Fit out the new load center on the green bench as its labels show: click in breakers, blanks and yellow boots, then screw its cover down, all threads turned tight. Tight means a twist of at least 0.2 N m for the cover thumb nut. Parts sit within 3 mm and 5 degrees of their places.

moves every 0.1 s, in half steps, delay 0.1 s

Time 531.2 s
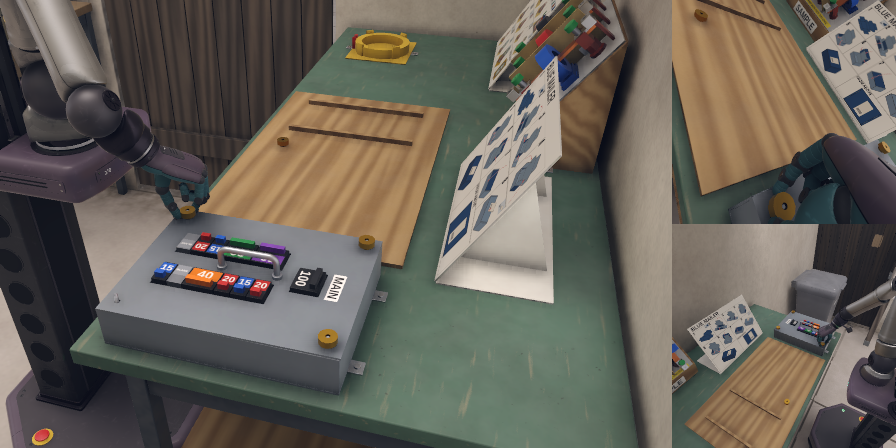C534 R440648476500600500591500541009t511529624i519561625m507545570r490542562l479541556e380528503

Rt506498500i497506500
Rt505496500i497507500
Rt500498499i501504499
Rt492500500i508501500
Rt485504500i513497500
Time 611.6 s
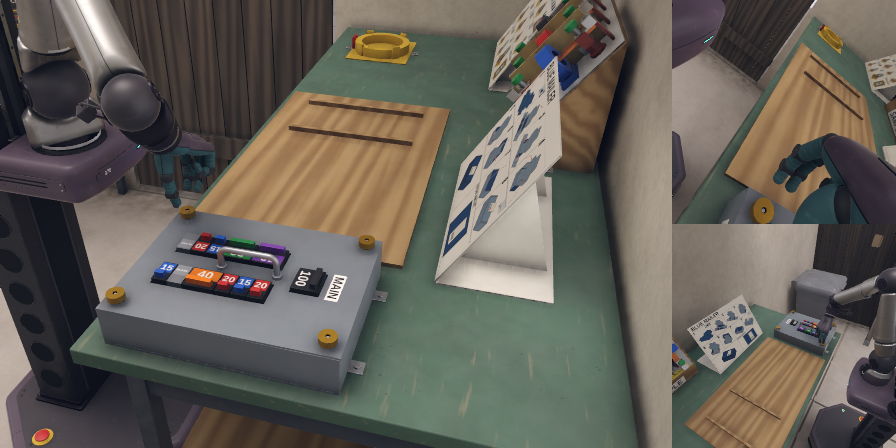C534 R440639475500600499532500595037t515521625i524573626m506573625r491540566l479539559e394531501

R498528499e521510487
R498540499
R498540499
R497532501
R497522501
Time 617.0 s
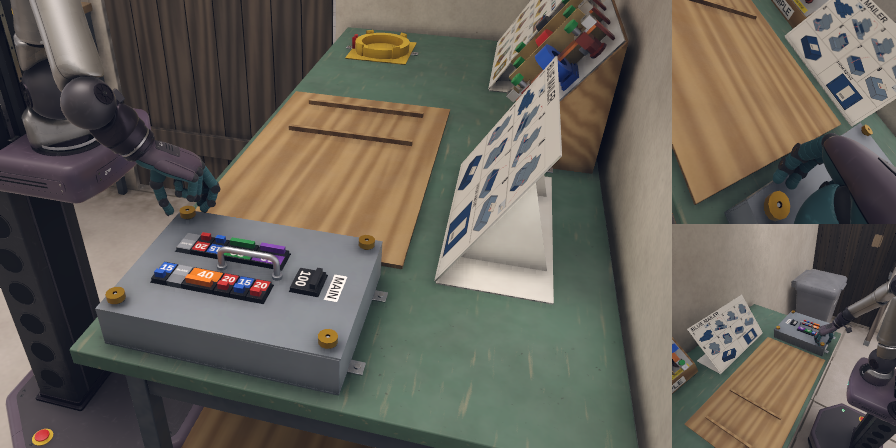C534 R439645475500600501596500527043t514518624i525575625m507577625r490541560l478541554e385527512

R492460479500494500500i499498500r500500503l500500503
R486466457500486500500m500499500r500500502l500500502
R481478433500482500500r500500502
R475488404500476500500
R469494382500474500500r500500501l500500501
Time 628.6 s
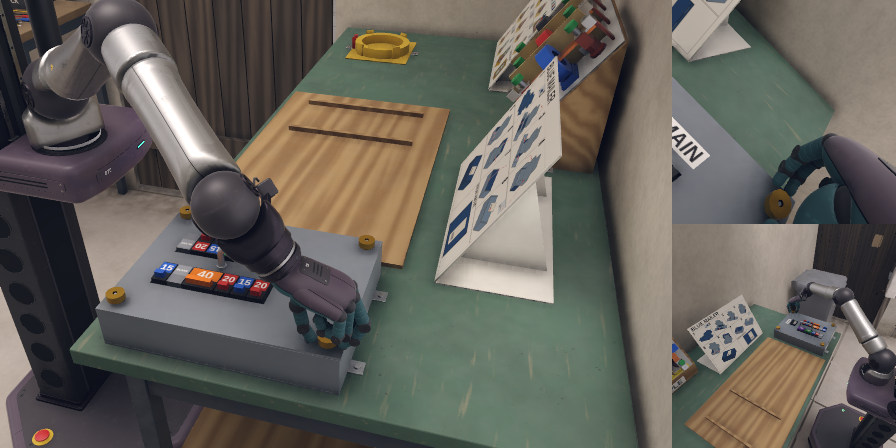C534 R501648399500600500600500493029t515525624i524569625m506568625r490540566l479539560e427570469

Rt500503500i500496500m500496500
Ri500496500m500496500
Rt500503500i500496500m500501500
Rt500499500i500496500m500501500
Ri500501500m500499500
Rt501511497i499495498m500493498r500500499l500500499
Rt502519494i498491497m499490496r500500497l501500497
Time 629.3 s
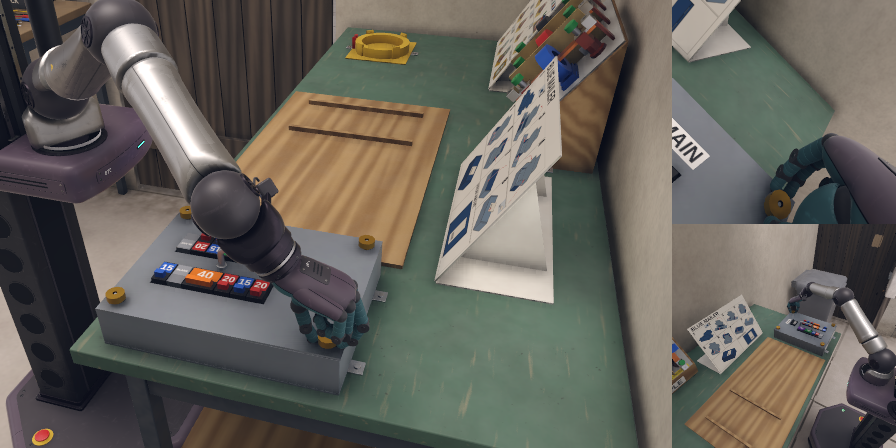C534 R501647399500600500600500493023t515527624i524564626m506566625r490540566l479539560e427570469

Rt501514496i499493498m499492497
Rt501516496i499492498m499492497r500500497l501501497
R499498502t502519494i499491497m500490496r500500497l501500497
R499498502500512500500t502521493i498490497m500489496l500500498
R499498502500530500500t502523492i498489496m500488495r500500497l500500498
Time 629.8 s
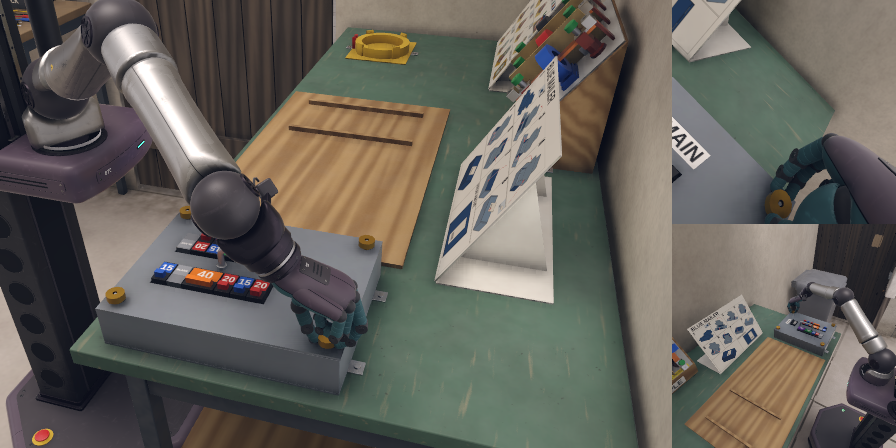C534 R501648399500600500600500493018t515530624i524563625m506563625r490540562l479540556e427570469

R499498502500548500500i498488497l500500498
R499498502500558500500t503524491i498488496r500501497l500501498
R499498502500562500500t503525491m500488495l500501498e534478563
R497498501499562502500r500501498
R497498501499562502500t505529489i498487495m500486494r500501498l500501499
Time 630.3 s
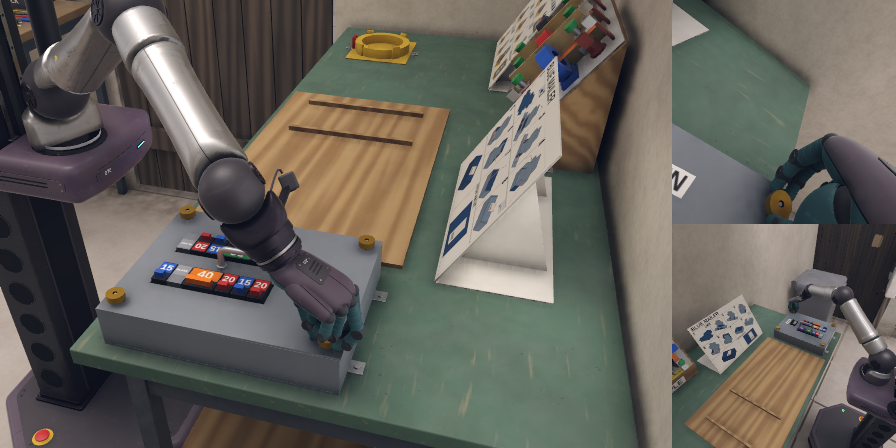C534 R501648399500600500592500462017t513530624i524562625m506563625r490541558l478540552e430565477

R497498501499562502500t507532487i498486495m499484493l500501499
R497498501498562499500i497486495r500501499
R497498501498562499500t509531487r500502499
R497498501500562500500
R496498500500562500500
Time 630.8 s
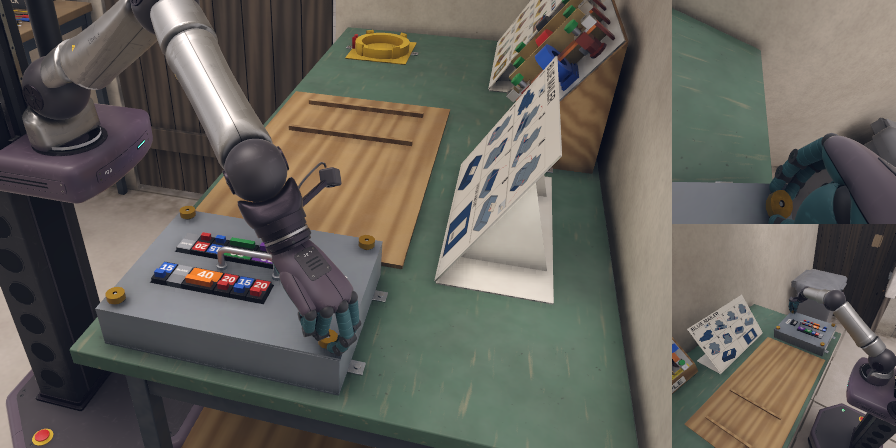C534 R501648399500600500566500425017t511531624i524562625m506563625r490542556l478541551e440565491

R497498501499562502500
R497498501499562502500t512530487i497485494
R497498501499556502500
R497498501498544499500
R497498501498532499500t514530487i497485494
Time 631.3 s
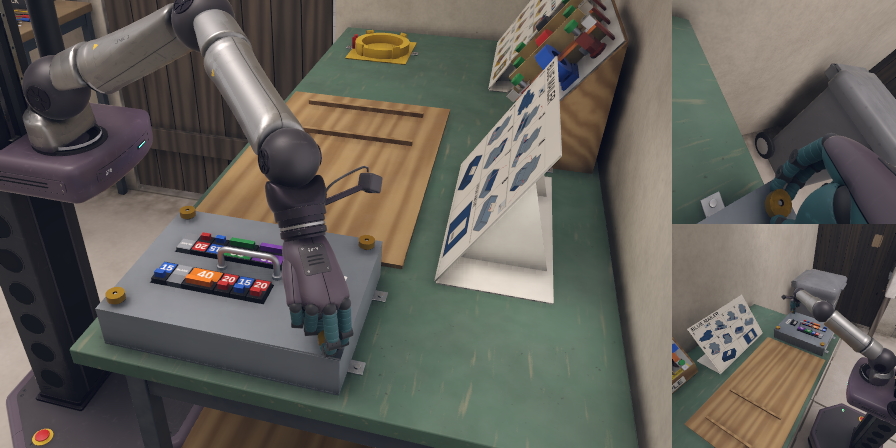C534 R501648399499600500528500404016t509531623i524562625m506563625r490543556l478541551e451576502

R497498501500526500500
R497498501500522500500t516530487m499483492
R497498501500522500500e514532504
R497498501500522500500
R497498501500522500500t517531486
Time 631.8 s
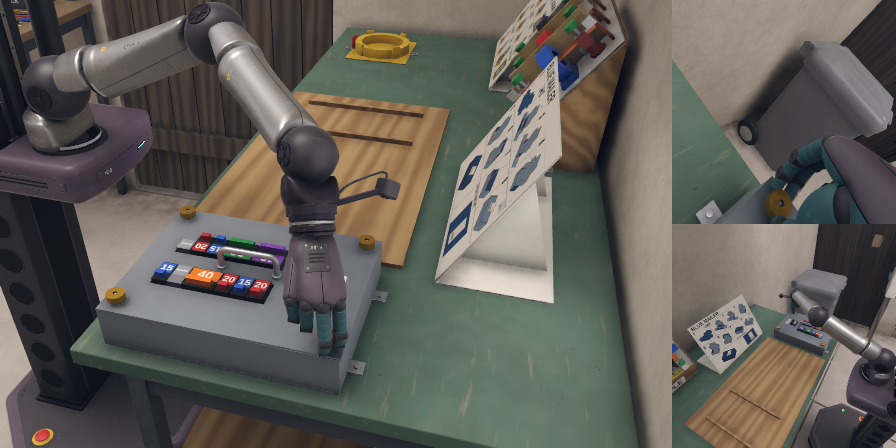C534 R501648399500600500509500400016t509531623i524562625m506563625r490543556l478541551e454582504

R497498501500522500500
R497498501500522500500
R497498501500524500500t519531486i497484494
R499498502500524500500
R501498503500530500500
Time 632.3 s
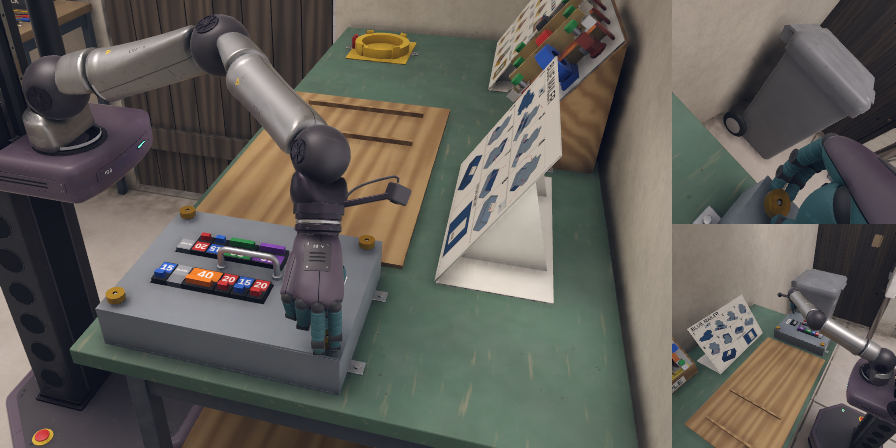C534 R500648399500600500493500400015t510532623i524563625m506561624r490543556l478541551e456587504

R502498501501542498500t519531486i496482493m500488494
R502498501501542498500
R497498501500492500500
Rt520532485
Rt511532485
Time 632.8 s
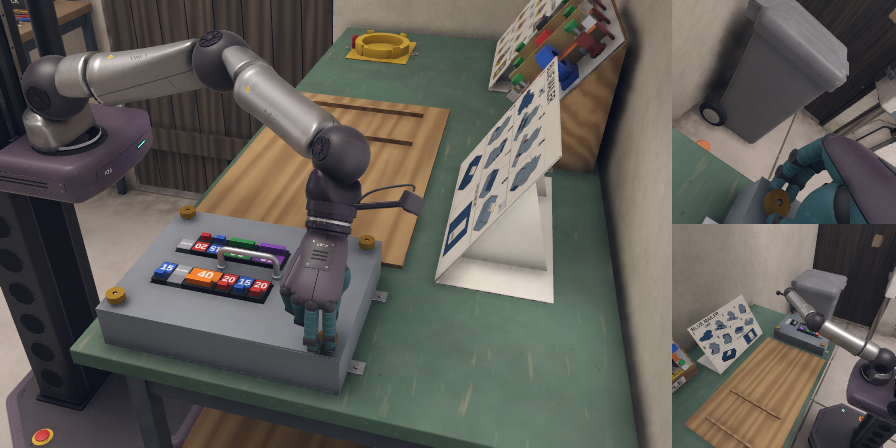C534 R501648399500600500475500403016t518531624i524562625m506561624r490543556l478541551e456591501

R497500501t506530486
Rt503530487
R497498501t502522492i497487495m500491496
Rt501507498i499496499m500497499
R497496501t501499500i500501500m500501500
R497494501t501497500i500503500m500503500
Rt501495500i500505500m500505500
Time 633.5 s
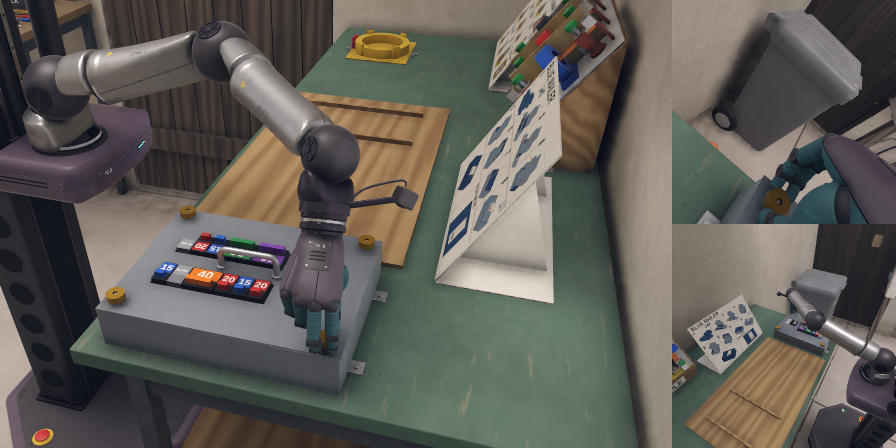C534 R500647399500600500484500401018t522530624i525564625m505562624r490543556l478541551e456589503

R498492499t496488500i499511500m501513500r500499502l500499501
R498490499t494490501m501512501r500498506l501498505
R497480501t494494500i499505500m501507501r500498504l500499504
R498470504500498500500t496499500r500498506l500499503
R501460512500492500500i500498500m500499500r500499505l501498503
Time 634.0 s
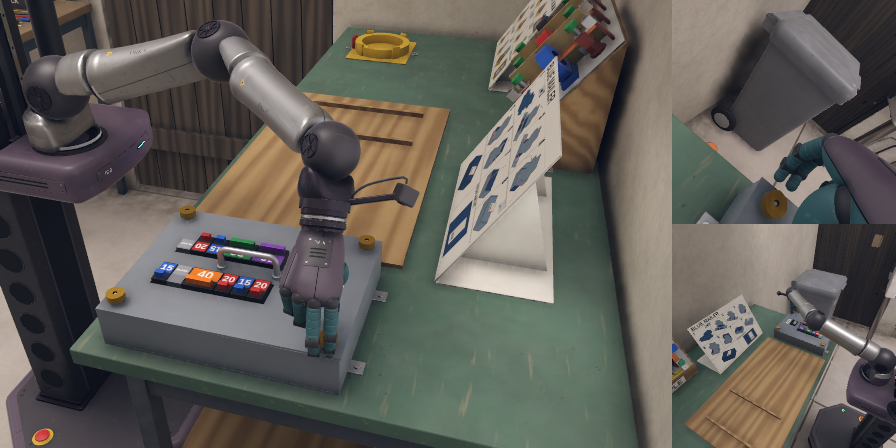C534 R500646399500600500483500401042t518519624i524576625m506575625r490541560l478540555e456588503

R505458524500482500500i500499500r500499505l501499503
R512466547500466500500r500500502
R517476571500450500500r500500501l500500501
R526486599500438500500t499500500l500500501e479428583
R531492618500434500500l500500501e469422585
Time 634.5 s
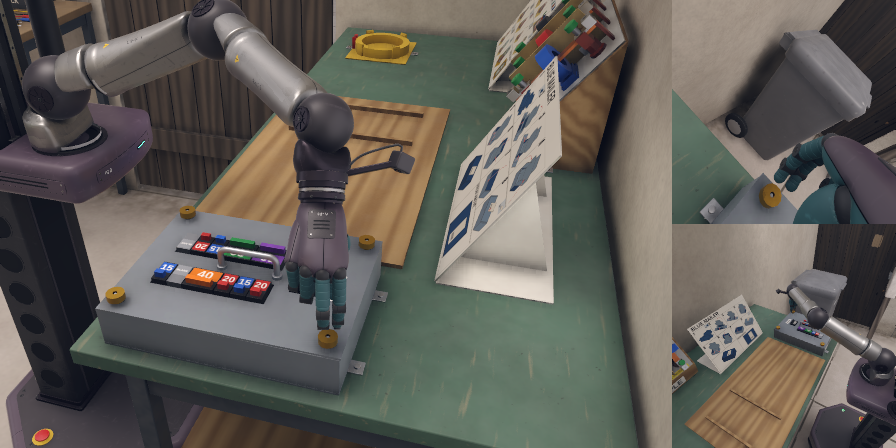C534 R502639406500600500501500400041t516519624i523574625m506574625r490540565l479539558e454579510

R536496632500430500500e460418576
R536498638500430500500
R536500638500430500500
R534502631500430500500
R530502616502432501500
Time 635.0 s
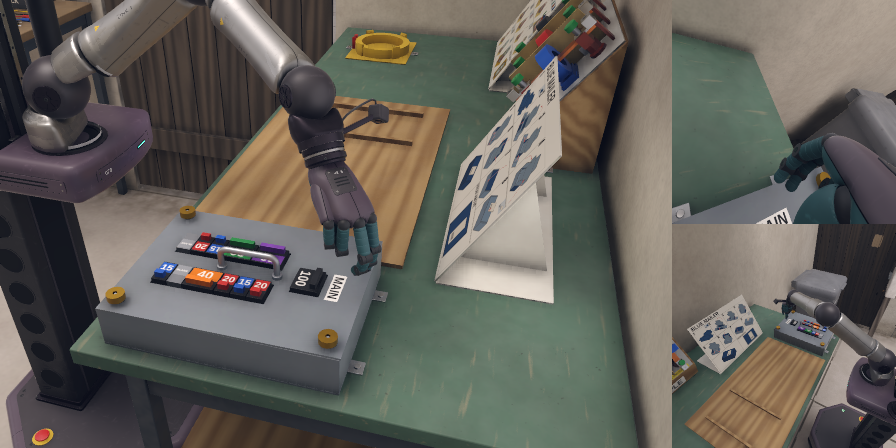C534 R510638433500600499550500413041t515519624i523574625m506574625r490540566l479539559e445561525

R526502595503438499500
R518502569503450499500
R511500544501466498500
R504500521500482500500
R500500509500492500500
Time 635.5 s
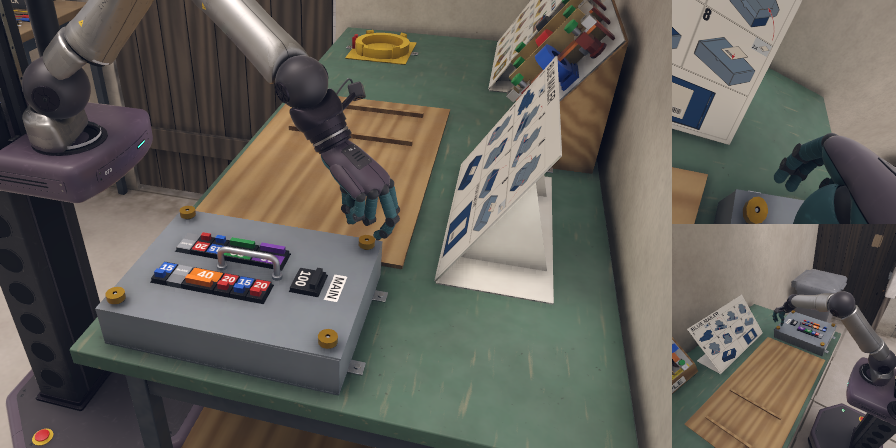C534 R516639452500600500581500441041t515519624i523574625m506574625r490540566l479539559e435549522

hold
hold
hold
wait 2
R497498497
R495498496
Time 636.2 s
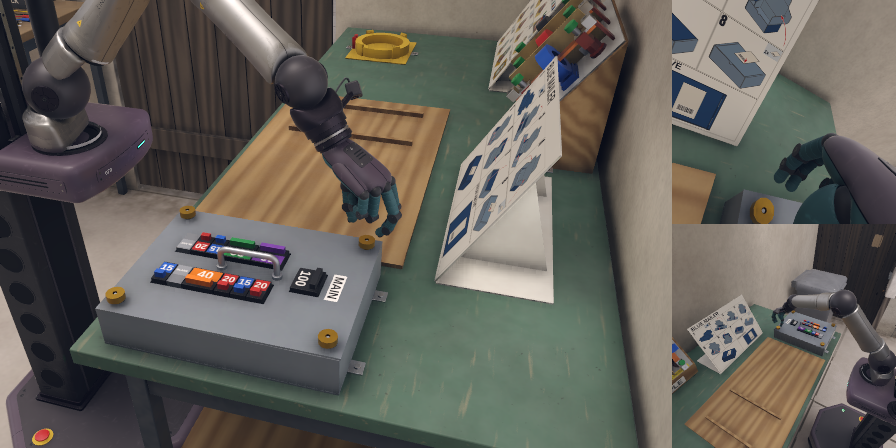C534 R516639453500600500583500444041t515519624i523574625m506574625r490540566l479539559e434549522

hold
hold
hold
R497514501t500501500i500499500
R499530502t501507499i500496499m500497499r500500499l500501500
R499540502t500501500i500499500m500499500r499500500l500500501
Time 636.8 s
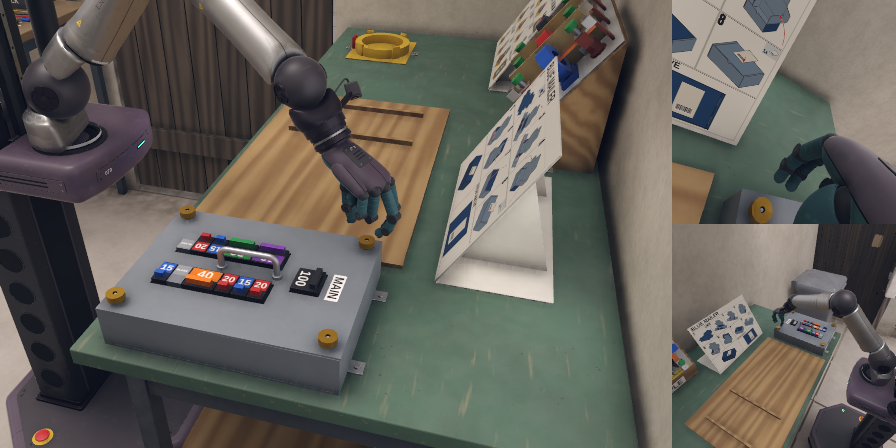C534 R516639453500600500583500444040t515519624i523574625m506574625r490540566l479539559e434549521

R499540502t500509498i500495499m500495499r500500499l500500499
R497532501t499498501i500501501m500500501r500500501l500500501e511512494
R497522501e509510495
Re505506498
R496504498m500501500
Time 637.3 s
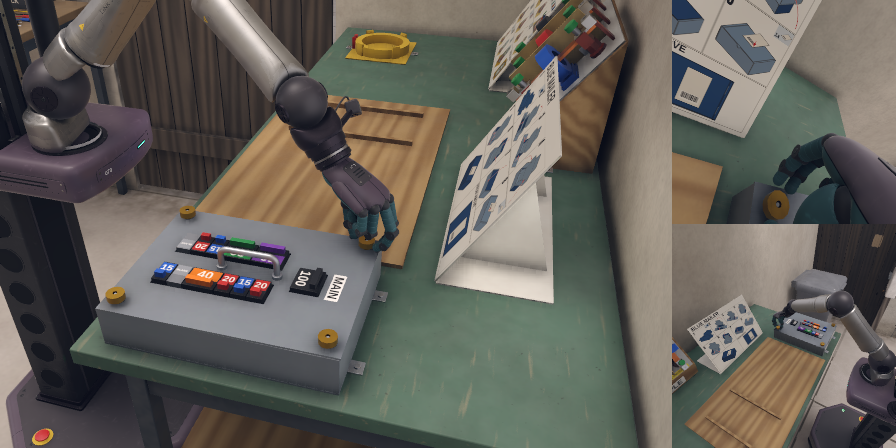C534 R516647453500600500583500444035t515522624i524572626m506572625r490540566l478539560e436551520

R496500498
hold
R498498499
hold
Rt501506500i500493500m500495500
hold
Rt500506500i500493500m500495500
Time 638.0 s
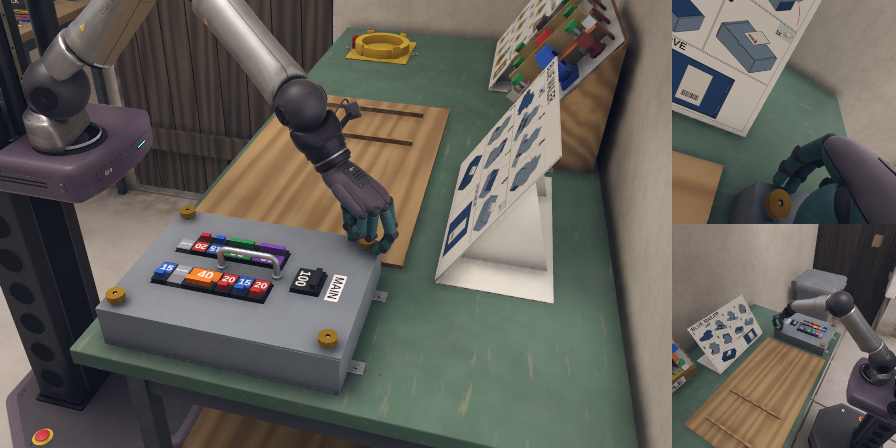C534 R516647453500600500583500444031t515524625i524569626m506570625r490540566l478539560e437551519

Rt500506500i500493500m500495500
Rt500505500i500493500m500495500
Rt500502500i500497499m500495500
Rt500507498i499494498m500497499l501500499
Rt502520493i498488496m500492496r500500497l501500498
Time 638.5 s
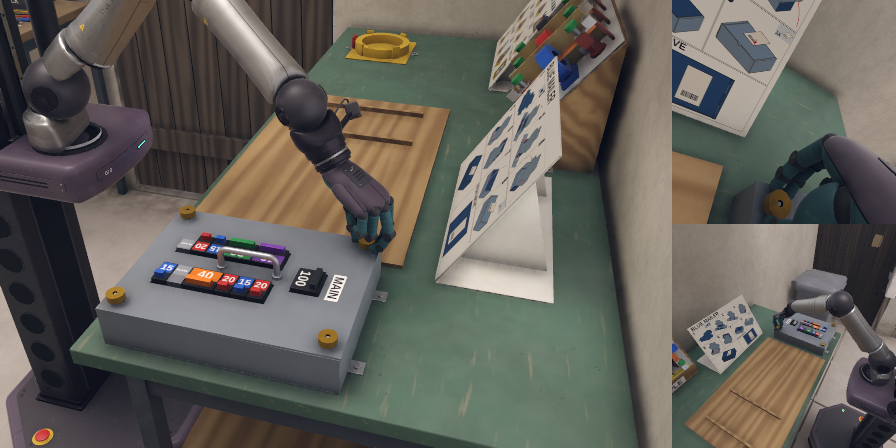C534 R516647453500600500583500444021t515528625i524563626m506564626r490540566l478539560e437551519

Rt503531488i497483494m499487494l501500497
Rt502525491i498486495m499489495r500500497
Rr500500497l501500497
Rr500500497
R498498499500510500500r500500497l500500498
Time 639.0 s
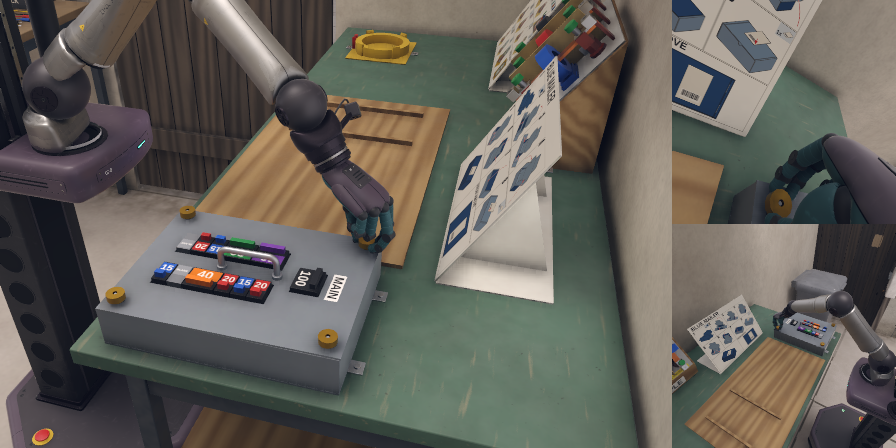C534 R516648453500600500583500444017t515530624i524562626m505564625r490540562l479539556e437551519

R498498499500530500500r500500497l500500498
R498498499500546500500
R498498499500558500500r500501497l500501498
R498498499500560500500e549578598
R496498498498562499500
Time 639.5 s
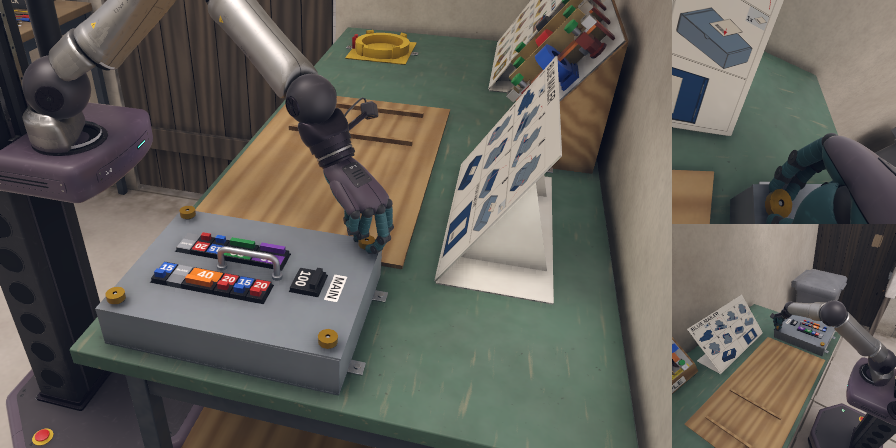C534 R516648453500600501565501424017t513531624i525561626m505563625r491540558l479540553e442557530

R498498499498562499500t505524491r499501499l500501499
R498498499498562499500
R496498498500562500500
R496498498500562500500i497486495r500501499l500501499
R496498498500562500500
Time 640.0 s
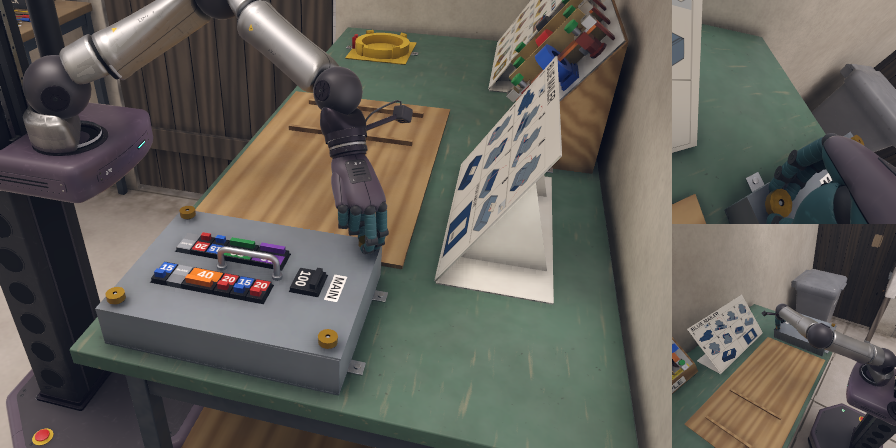C534 R516648453500600500525500403017t513531624i525562626m505563625r490541557l478541552e450575546

R496498498500562500500
R496498498500562500500t506523492i496486495r500501499
R496498498500562500500
R496498498500562500500t507525491i496485495e526552461
R496498498500562500500t508528489i496483494m500488495
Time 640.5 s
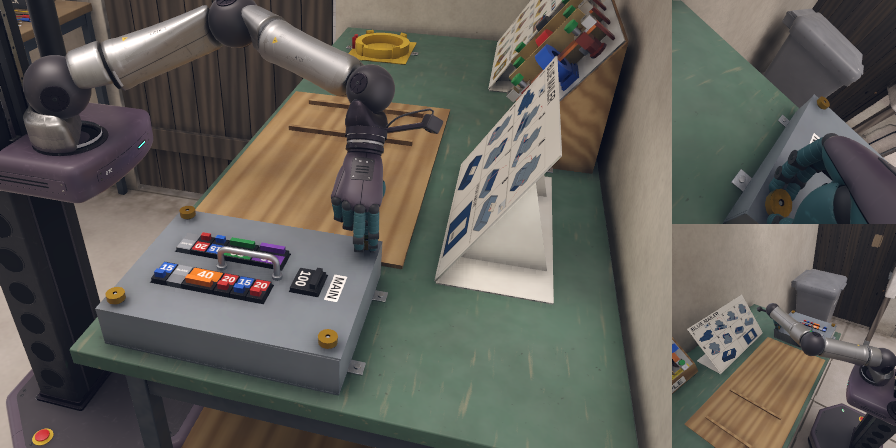C534 R516648453500600500479500402017t513531624i525562626m505563625r490543556l478542551e456588545

R495498498500562500500t509531487i496481493m500486494
R495498498502564501500t510532486i496481492m500485493
R494498499502564501500
R494498499502564501500t512532485
R494498499503552499500
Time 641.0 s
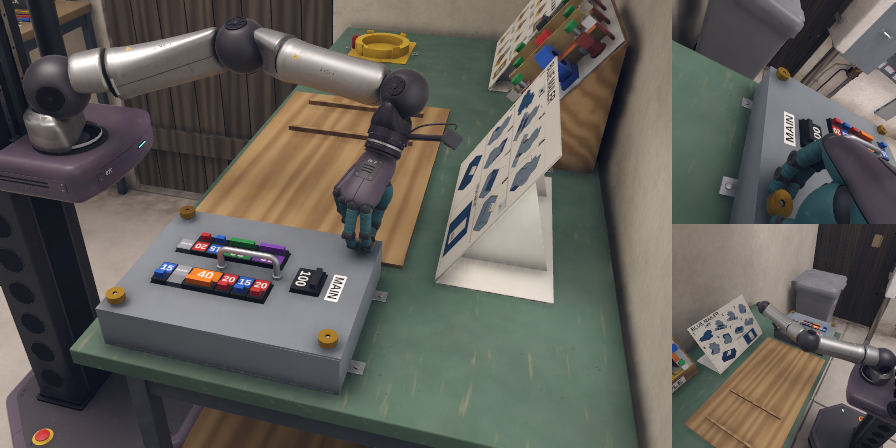C534 R517648453500600499438499421015t509532624i525560625m506564625r490543555l478542551e460596533

R493496501503532499500t515532486
hold
R496498500500498500500t518533486m499484493
hold
Rt519533485i495482493
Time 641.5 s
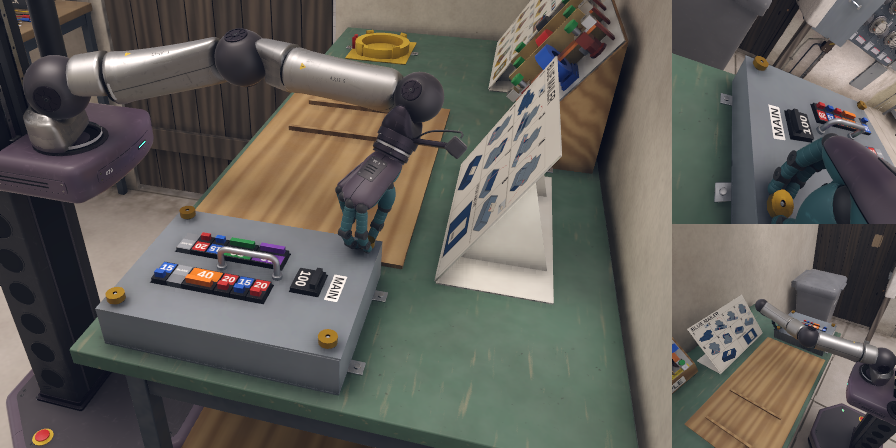C534 R517648453500600499426499432015t508532623i525559625m506564625r490543555l478542551e461598523

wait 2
R496496500t515526490i496486494m500488495
Rt505509498i498495498m500496498
R496494500t500499500i500501500m500501500
R496492500t500497500i500503500m500503500
R496492500t501495500i500505500m500505500
R498490499t504484500i499518499m500516500r500499504l500498504
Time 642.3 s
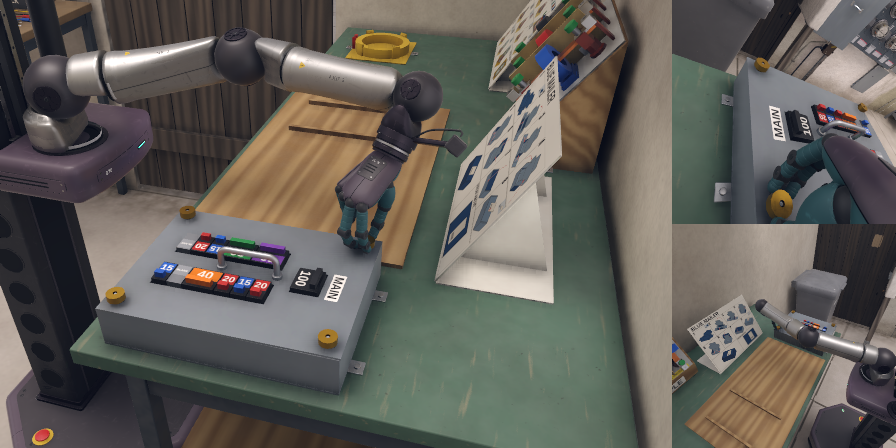C534 R517647453499600498427499432020t508529624i526562626m505566625r490543555l478542551e461598524

R498482499t505479500i498525499m500519500l500499503
R496470498t504484500i498518499m501513500r500498507l501498506
R487458501t503493500i499507500r500499503l501500503
R475454502i499500500r500500502l500500503
R452458505r500500502l500500502
